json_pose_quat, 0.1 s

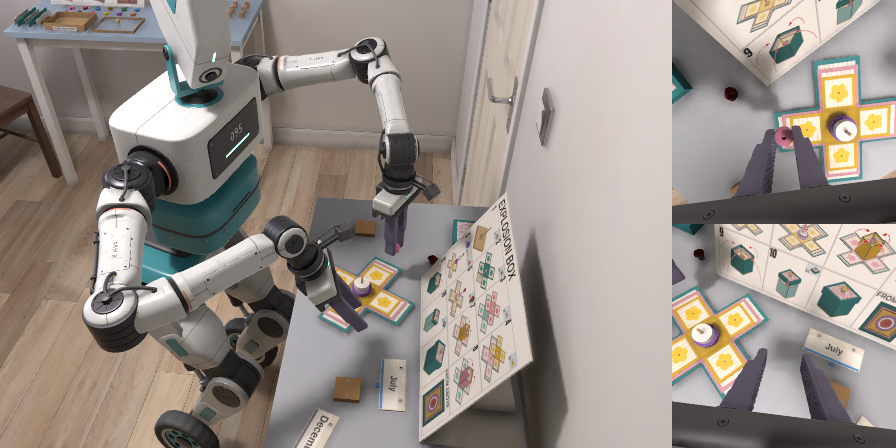R 502 -195 103, 42 27 -87, 53 -85 0, 46. L 501 41 87, 0 0 -100, -20 -98 0, 23. Base. Camera 792 -973 1046, -30 70 -65, 92 39 -1
{"right": {"position": [0.502, -0.195, 0.103], "rotation": [0.072, -0.928, -0.269, -0.246], "gripper": 0.046}, "left": {"position": [0.501, 0.041, 0.087], "rotation": [0.001, -0.995, 0.102, -0.001], "gripper": 0.023}, "base": [0.000, 0.000, 0.000]}

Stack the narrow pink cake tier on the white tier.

{"right": {"position": [0.509, -0.212, 0.105], "rotation": [0.070, -0.929, -0.268, -0.246]}, "left": {"position": [0.481, -0.004, 0.087], "rotation": [0.001, -0.994, 0.106, -0.001], "gripper": 0.018}}
